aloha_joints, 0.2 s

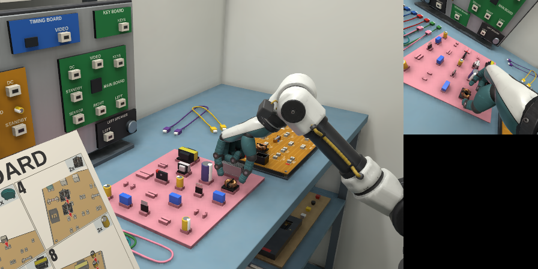R joints 20 -3 118 -7 -93 22, 504 -219 49, 7 19 -98, 93 -36 0, 23, tips 15 21 124, 15 73 126, 7 43 74, -10 40 66, -21 39 59. Torso joints 280. Base. Camera 420 589 489, 17 -90 -40, -98 -20 3
[0.342, -0.058, 2.052, -0.119, -1.631, 0.386, 0.24, 0.015, 0.021, 0.124, 0.015, 0.073, 0.126, 0.007, 0.043, 0.074, -0.010, 0.040, 0.066, -0.021, 0.039, 0.059, 0.280, 0.000, 0.000, 0.000]

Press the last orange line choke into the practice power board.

[0.329, -0.056, 2.040, -0.117, -1.607, 0.389, 0.24, 0.015, 0.020, 0.124, 0.015, 0.074, 0.126, 0.007, 0.043, 0.074, -0.010, 0.040, 0.066, -0.021, 0.039, 0.059, 0.280, 0.000, 0.000, 0.000]
